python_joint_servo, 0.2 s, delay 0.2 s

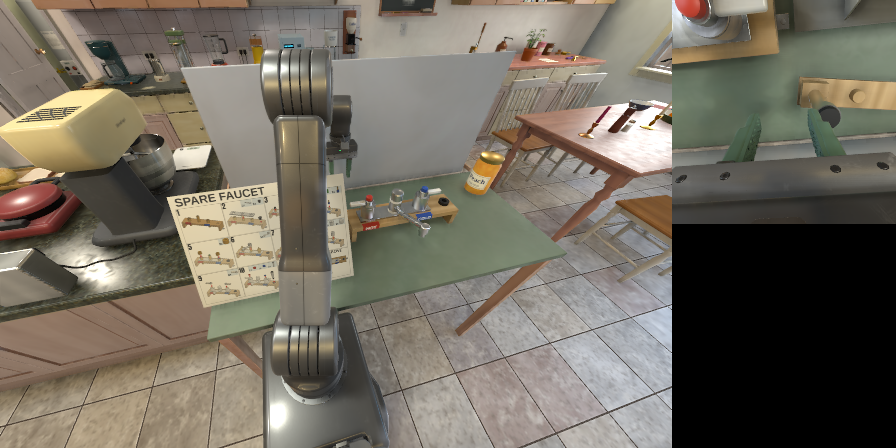R joints 14 40 65 -1 77 -13, 596 -202 196, -4 0 -100, 0 100 0, 50. Torso joints 540. Base. Head -14 46. Camera -89 -20 662, 68 -16 -72, -24 -97 0
arm.servo_j([0.242, 0.702, 1.129, -0.011, 1.346, -0.235])
arm.gripper.move(0.050)
torso.move(0.540)
base.move(0.000, 0.000, 0.000)
head.move(-0.239, 0.798)

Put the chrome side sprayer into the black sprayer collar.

arm.servo_j([0.141, 0.704, 1.173, 0.001, 1.257, -0.137])
